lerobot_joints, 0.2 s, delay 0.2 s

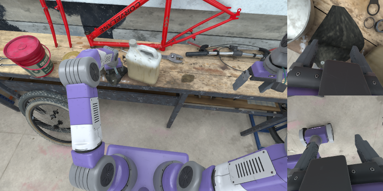R joints 19 7 5 87 -20 81 -12, 390 -376 290, 0 0 -100, 0 -100 0, 92. L joints -3 48 -14 82 -26 32 33, 611 258 41, 32 12 -94, 35 -94 0, 80. Torso joints 218. Camera 35 7 779, 48 5 -87, 11 -99 0
{"right_j1.pos": 19.4, "right_j2.pos": 6.8, "right_j3.pos": 5.1, "right_j4.pos": 87.4, "right_j5.pos": -20.2, "right_j6.pos": 81.4, "right_j7.pos": -12.2, "right_grip.pos": 98, "left_j1.pos": -3.5, "left_j2.pos": 47.8, "left_j3.pos": -14.4, "left_j4.pos": 82.3, "left_j5.pos": -26.3, "left_j6.pos": 31.7, "left_j7.pos": 32.8, "left_grip.pos": 85, "t1.pos": 217.8}

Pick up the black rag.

{"right_j1.pos": 19.3, "right_j2.pos": 6.9, "right_j3.pos": 5.2, "right_j4.pos": 87.3, "right_j5.pos": -20.3, "right_j6.pos": 81.4, "right_j7.pos": -12.1, "right_grip.pos": 98, "left_j1.pos": -2.8, "left_j2.pos": 50.6, "left_j3.pos": -15.0, "left_j4.pos": 82.1, "left_j5.pos": -26.5, "left_j6.pos": 28.7, "left_j7.pos": 33.4, "left_grip.pos": 85, "t1.pos": 217.8}
